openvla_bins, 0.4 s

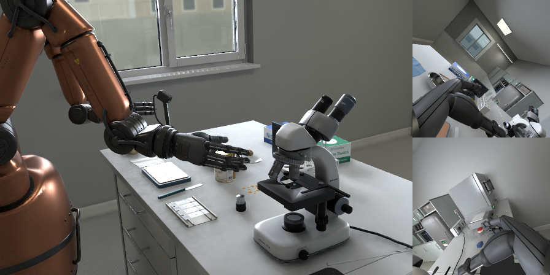R 53 19 825, 93 5 37, 34 29 -90, 81, tips 13 -10 103, 18 89 104, 3 90 105, -11 90 102. L -210 -95 1369, 71 7 -70, -70 16 -70, 81, tips 13 10 103, 18 -89 104, 3 -89 105, -11 -90 102. Camera 573, -5 -95 -30

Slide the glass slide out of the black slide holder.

153 170 116 156 100 172 255 128 128 128 128 128 128 128 128 128 128 128 128 128 128 128 128 128 128 255 128 128 128 128 128 128 128 128 128 128 128 128
